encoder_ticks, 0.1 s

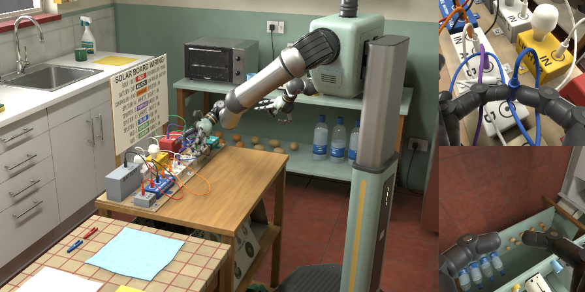R joints 32 44 -83 129 22 -101 49, 426 -164 135, 51 -24 -83, 86 22 47, 20, tips 0 -20 129, 23 101 130, 0 18 131, -23 103 129. L joints 52 13 -98 57 66 -113 160, 614 270 101, 23 82 -53, 96 -28 0, 5, tips 0 14 129, 23 -77 146, 0 -9 132, -23 -77 146. Torso joints 852. Base. Camera -725 1894 947, 54 -75 -37, -81 -58 1
2413,2545,1108,3520,2300,904,2602,20,0,-20,129,23,101,130,0,18,131,-23,103,129,2638,2192,932,2692,2801,757,3866,5,0,14,129,23,-77,146,0,-9,132,-23,-77,146,852,0,0,2048

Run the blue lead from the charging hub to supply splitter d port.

2414,2545,1108,3520,2300,904,2602,20,0,-21,128,23,103,129,0,18,131,-23,103,129,2631,2182,944,2674,2794,758,3863,0,0,7,125,23,-77,146,0,2,124,-23,-77,146,852,0,0,2048
